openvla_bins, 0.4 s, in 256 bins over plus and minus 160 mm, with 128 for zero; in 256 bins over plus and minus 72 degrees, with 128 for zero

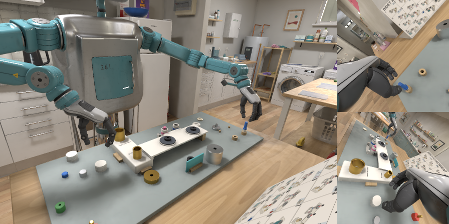R -218 89 569, -3 92 39, 100 2 1, 48, tips 15 15 125, 24 78 126, 6 78 126. L 364 23 843, -3 94 35, -51 -31 80, 26, tips 15 -26 124, 23 -67 126, 7 -67 125. Base. Camera 436, 5 -92 -39

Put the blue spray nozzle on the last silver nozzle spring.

128 128 128 128 128 128 129 128 128 128 128 128 128 128 128 128 127 137 132 128 128 128 70 128 128 128 128 128 128 128 128 128 128 128 128
